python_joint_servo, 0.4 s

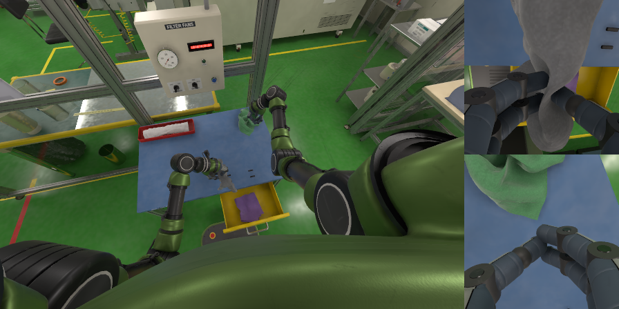R joints 14 30 69 40 -86 101, 677 -294 952, 8 0 -100, -42 -91 -3, 0, tips 0 -4 145, 12 4 146, -12 6 146. L joints -22 -8 120 48 -86 120, 377 -16 975, 0 -23 -97, 0 -97 23, 0, tips 0 15 143, 12 -2 144, -12 -1 145. Torso joints 722. Base. Camera 96 -16 1709, 45 -11 -88, -23 -97 0
right.servo_j([0.244, 0.523, 1.200, 0.704, -1.505, 1.760])
right.gripper.move(0.000)
right.move_thumb(0.000, -0.004, 0.145)
right.move_index(0.012, 0.004, 0.146)
right.move_middle(-0.012, 0.006, 0.146)
left.servo_j([-0.380, -0.143, 2.087, 0.835, -1.509, 2.096])
left.gripper.move(0.000)
left.move_thumb(0.000, 0.015, 0.143)
left.move_index(0.012, -0.002, 0.144)
left.move_middle(-0.012, -0.001, 0.145)
torso.move(0.722)
base.move(0.000, 0.000, 0.000)

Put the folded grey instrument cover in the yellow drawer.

right.move_thumb(0.000, -0.003, 0.144)
right.move_index(0.012, 0.003, 0.146)
right.move_middle(-0.012, 0.006, 0.145)
left.servo_j([-0.545, -0.253, 2.116, 0.902, -1.262, 2.112])
left.move_thumb(0.000, -0.005, 0.134)
left.move_index(0.012, 0.011, 0.137)
left.move_middle(-0.012, 0.016, 0.136)
